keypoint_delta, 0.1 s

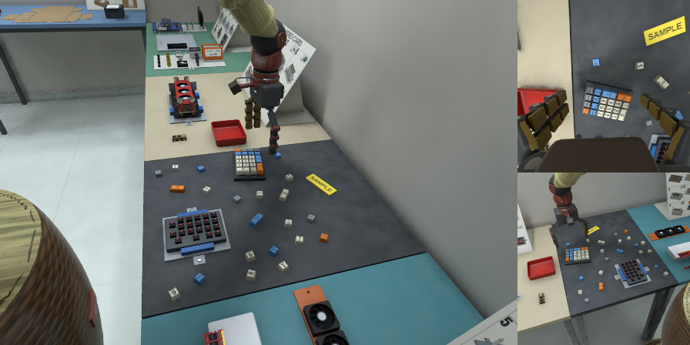R 32 468 735, 0 100 0, 37 -1 -93, 132. Camera 552, 3 62 78, 100 -5 0

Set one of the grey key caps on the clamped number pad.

R500513500499500505502500496
